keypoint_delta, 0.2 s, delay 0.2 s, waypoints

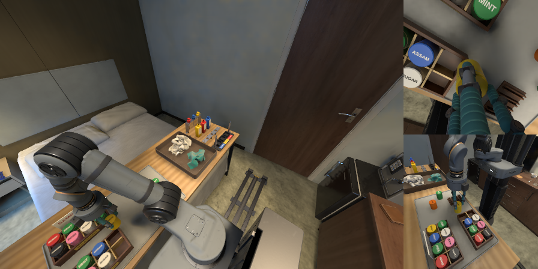R -450 744 232, 0 100 0, -60 0 80, 50. Base. Camera 909, 0 65 76, 100 0 0

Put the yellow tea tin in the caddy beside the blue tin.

R499503454495500506505501491 B500500500
